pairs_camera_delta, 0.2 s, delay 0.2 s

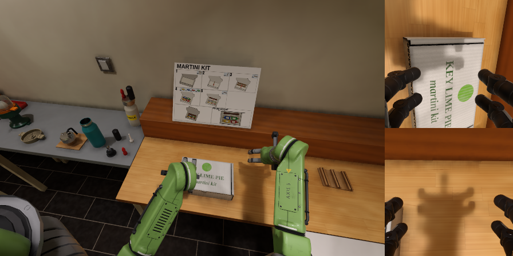R 320 133 730, 12 25 96, 99 6 -14, 112, tips 18 -64 147, 18 63 147, -18 64 147, -18 -64 147. L -15 200 711, 6 25 97, 13 -96 24, 70, tips 18 43 146, 18 -43 147, -18 -43 147, -18 43 147. Base. Camera 1632, 0 -69 -72

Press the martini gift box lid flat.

R: position x=+0 y=+0 z=+0 grip=+1 thumb thumb_x=+0 thumb_y=+0 thumb_z=+0 index index_x=+0 index_y=+0 index_z=+0 ring ring_x=+0 ring_y=-1 ring_z=-1 | L: position x=-80 y=-61 z=+35 rotation rx=+0.5 ry=-1.6 rz=+0.6 grip=+1 thumb thumb_x=+0 thumb_y=+0 thumb_z=+0 index index_x=+0 index_y=-1 index_z=+0 middle middle_x=+0 middle_y=-1 middle_z=+0 ring ring_x=+0 ring_y=+0 ring_z=+0 | base forward=+0 left=+0 turn_left=+0.0
